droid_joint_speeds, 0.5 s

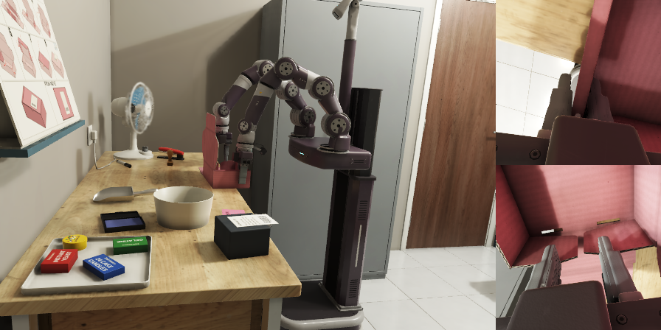R joints -14 40 7 94 0 41 -80, 482 -86 940, -2 -1 -100, 100 6 -2, 42. L joints -13 27 27 103 -24 21 38, 427 140 893, 8 13 -99, 7 -99 -12, 17. Torso joints 720. Base. Camera 757 1655 1281, -22 -95 -20, -97 22 6

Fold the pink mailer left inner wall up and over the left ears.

[-0.05, -0.02, -0.01, 0.00, 0.01, 0.01, 0.06, 0.26, 0.00, 0.00, 0.00, 0.00, 0.00, 0.00, 0.00, 1.00, 0.000, 0.000, 0.000, 0.000]
